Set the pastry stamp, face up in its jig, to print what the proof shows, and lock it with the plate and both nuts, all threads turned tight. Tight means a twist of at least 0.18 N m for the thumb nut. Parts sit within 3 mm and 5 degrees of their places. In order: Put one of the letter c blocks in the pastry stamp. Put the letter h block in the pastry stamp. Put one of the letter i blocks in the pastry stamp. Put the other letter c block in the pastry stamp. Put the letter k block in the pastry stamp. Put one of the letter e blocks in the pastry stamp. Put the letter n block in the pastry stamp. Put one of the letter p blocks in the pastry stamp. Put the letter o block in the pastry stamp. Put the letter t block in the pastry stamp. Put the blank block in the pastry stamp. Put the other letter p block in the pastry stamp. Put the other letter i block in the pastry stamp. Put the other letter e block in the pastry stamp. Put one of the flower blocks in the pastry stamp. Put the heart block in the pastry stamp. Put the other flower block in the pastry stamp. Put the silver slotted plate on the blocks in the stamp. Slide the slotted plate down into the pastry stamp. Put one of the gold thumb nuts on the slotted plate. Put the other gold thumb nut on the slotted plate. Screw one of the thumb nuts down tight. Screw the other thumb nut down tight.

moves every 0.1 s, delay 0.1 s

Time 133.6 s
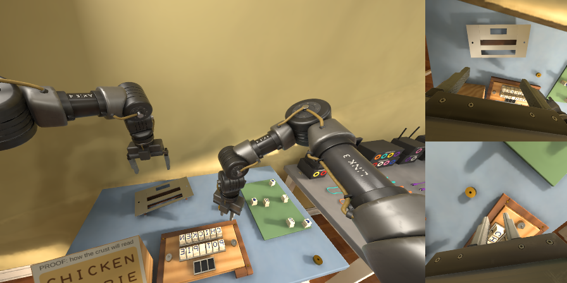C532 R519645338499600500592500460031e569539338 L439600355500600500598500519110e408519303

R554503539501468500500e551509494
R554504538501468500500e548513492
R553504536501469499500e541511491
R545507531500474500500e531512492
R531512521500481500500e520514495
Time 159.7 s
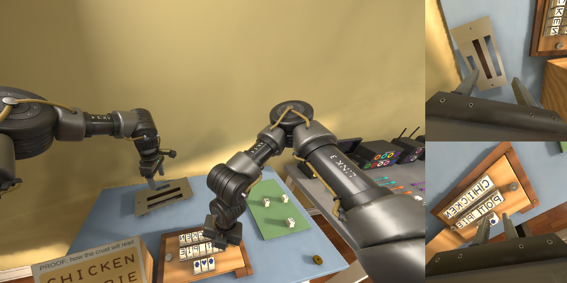C532 R507639306491600499600509497028e556541339 L439622358501600499473499404072e411527307

R526497514504451504500 L501517502501548500500e501512504
R526497513505451504500 L500517502500548500500e501513504
R526497513506452504500 L500517502500549500500e503514505
R526497513506452504500 L500517502500549500500e501514504
R526497513507452504500 L500517502501548500500e500515504
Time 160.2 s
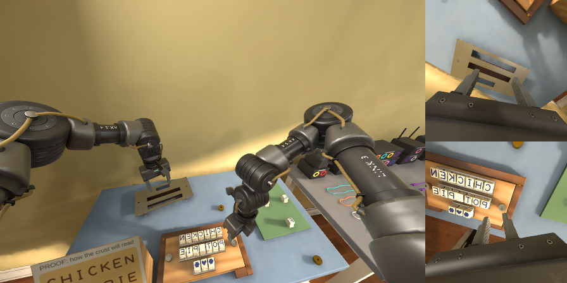C532 R521637313485599497566512574028e581542337 L439631359500600499409500458072e411534309

R526497513507452505500 L500517502501548500500e501515504
R525497513508453505500 L500517501500549500500e502513503
R524497512508455504500 L501517501500549500500e502514503
R520497510507463503500 L501516502500548500500e501515503
R514498507505473503500 L500517502500548500500e502515503
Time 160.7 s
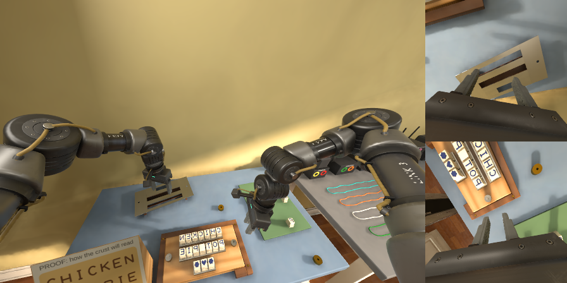C532 R533636320480598496493502600028e601543331 L439639360500600500409500541072e412542311

R507499504502485502500 L499517502500548500500e501513502
R502500501501495500500 L500518501500545500500e502513502
L500519502500535499500e501514502
L500520501500522500500e502514502
R500500500 L500513500500511500500
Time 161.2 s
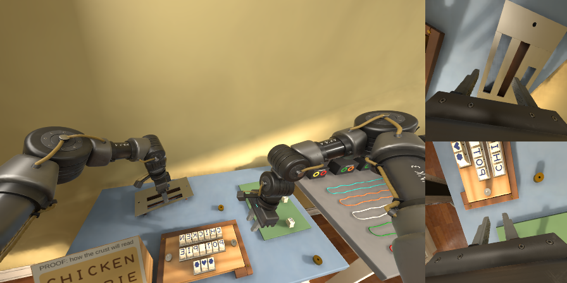C532 R535635320480598496480500598028e605543329 L439649361500600500455500589072e414549312

hold
hold
hold
L499506500
L499512500e499513501
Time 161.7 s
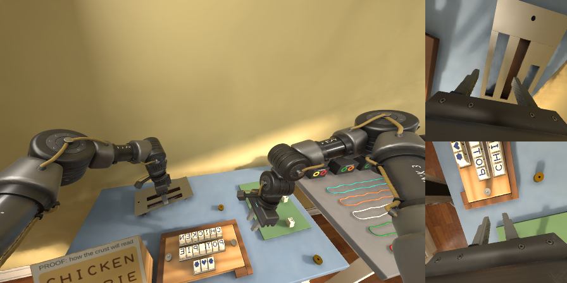C532 R535635321480598496481500598028e605543329 L439650361500600500458500591072e414550313

L499516500e499518501
L499515500e499517501
L500515499e501514501
L500512500501500500500e501508500
L501508500
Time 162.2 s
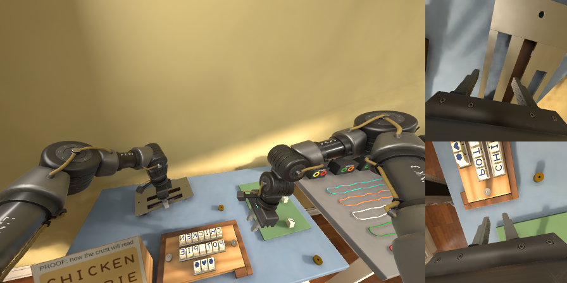C532 R535635320480598496481500598028e605543329 L439658361500600500458500591072e414558313

L500502500
hold
hold
L500500500500500500460
L500500499500500500460
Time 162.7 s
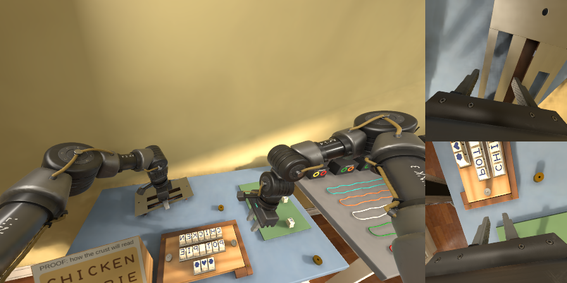C532 R535636321480598496481500598028e605544329 L439659361500600500458500591071e414558313

L500500499500500500460
L500499500500500500460
L500498500500500500490
L500489500500500500490
L500478500500500500490
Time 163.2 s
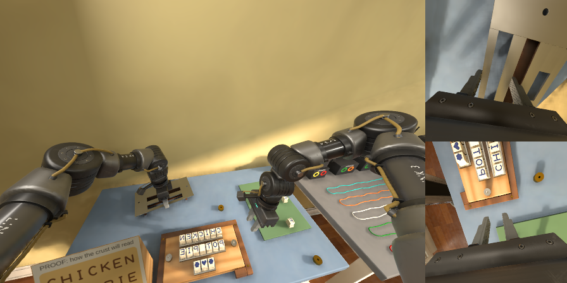C532 R535636320480598496481500598028e605544329 L439658360500600500458500591059e414557313

L501470500500499500500
L504469498500496500500
L514476493501484500500
L523486488501472500500
L530494484500465500500
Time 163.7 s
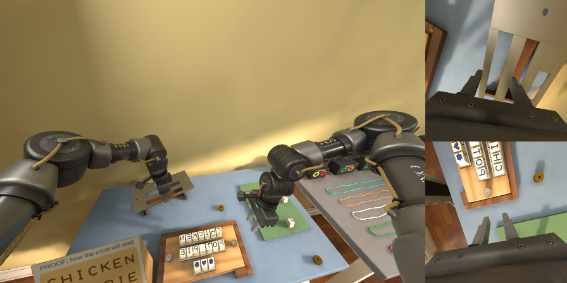C532 R535636321480598496481500598028e605544329 L445646358500600500439500579059e412550312

L531497483500463500500
L531499484500462500500
Re499500500 L529499485500462500500e512504503
Re499500500 L528499485500462500500e514501503
L526499486500463500500e514498502
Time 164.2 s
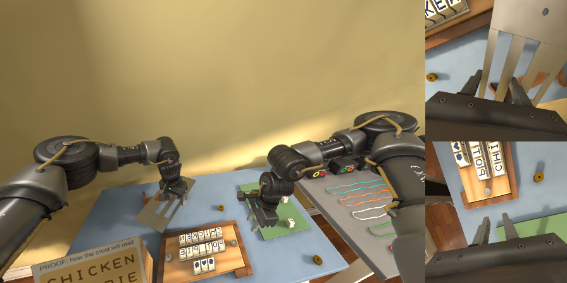C532 R535636320480598496481500598028e605544329 L460646350500600500403500523059e417553313

Re499500500 L525499486500462500500e515499502
L525499487500462501500e515497503
L525499487500462501500e516498503
L525499487500463500500e517496502
L525498486500462500500e518497501
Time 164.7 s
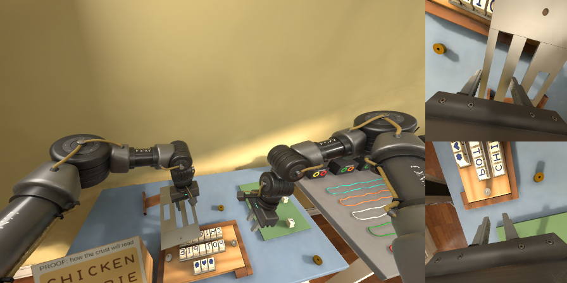C532 R535636320480598496481500598028e605544329 L473646344500600500410500456059e425553314

L524499485500461500500e518496501
L521499484499462500500e516500500
L519498483499462500500e513500501
L515500478499462500500e509500500
L511497476500463500500e504496500
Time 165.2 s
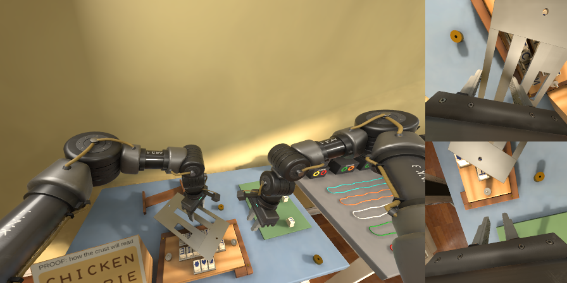C532 R535636321479598496481500598028e605544329 L484646335501600501460501408059e431552315

L508501472499462500500e506497499
L507499473499463500500e503497500
L506504478499470501500
L504507484499479500500
L502507491499489500500
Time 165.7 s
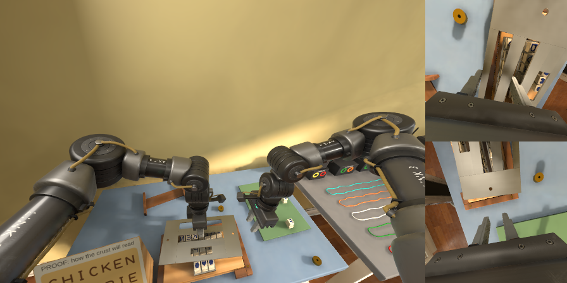C532 R535637321480598496481500598028e604545330 L487649323500600500516500401059e433555315

hold
hold
hold
L500503499499500500500
L500507499498499500500
L500508500
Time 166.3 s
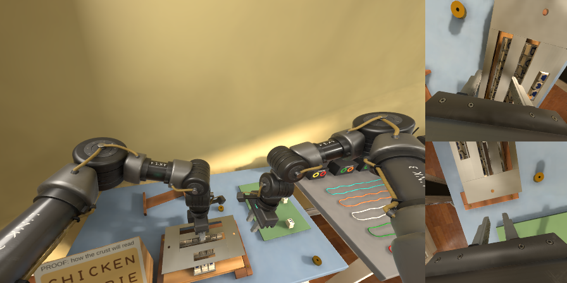C532 R535637321480598496481500598028e605545329 L488651323500600500520500402059e433557315

L500505500
L500502500
hold
hold
hold
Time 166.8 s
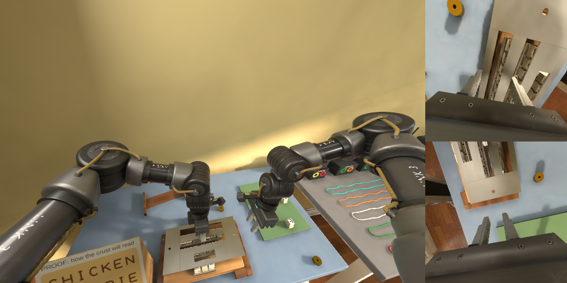C532 R535637321480598496481500598028e605545330 L488652323500600499520499402059e433558315

R490508498500500500540 L500501499500500500510
R480515496500500500540 L499499499
R480519496500500500540 L499488499e500486500
R486518497500500500540 L498476500500503499500e499472499
R494512498500500500540 L494473495501514497500e489468498
